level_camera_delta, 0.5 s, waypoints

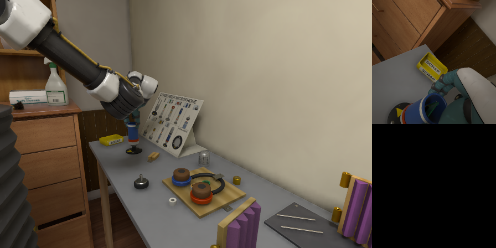R -256 265 948, 1 100 -1, -82 1 58, 42, tips 14 17 124, 24 74 125, 7 75 125, -10 40 65, -21 39 59. Base. Camera 402, 0 26 97, 100 -2 0

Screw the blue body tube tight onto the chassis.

R500499501502606500483t505542486i498475493m498477492r500500495l500500495 B500500500
